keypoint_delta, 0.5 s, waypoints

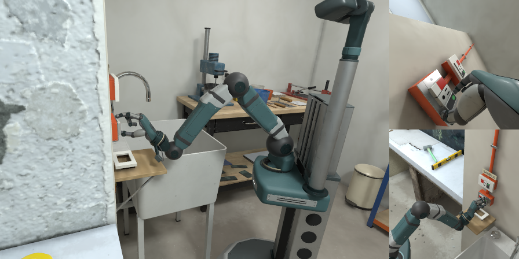R -259 288 840, -99 -2 -16, 2 -100 -2, 28, tips 15 17 124, 15 76 125, 7 45 63. Base. Camera 437, 2 33 94, 100 -6 0

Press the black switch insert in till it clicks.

R502500501500507500501493500t500495500i500506500m499499510 B500500500
